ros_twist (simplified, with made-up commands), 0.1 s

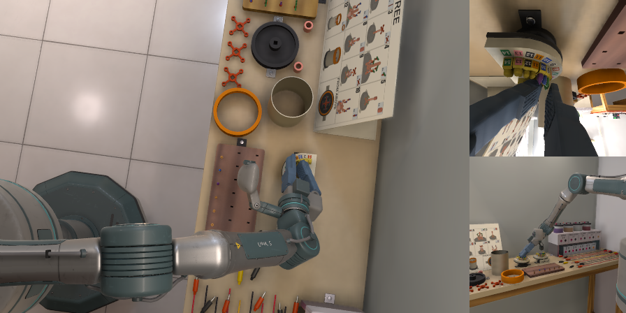R 692 300 74, -2 76 -65, -96 17 23, 11. Base. Camera 559 135 1301, 0 13 -99, 99 13 1

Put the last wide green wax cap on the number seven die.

twist: {linear: {x: -0.010, y: 0.000, z: 0.040}, angular: {x: 0.11, y: -0.16, z: -0.01}}
gripper: {position: 0.011}
cmd_vel: {linear: {x: 0.000, y: 0.000}, angular: {z: 0.00}}
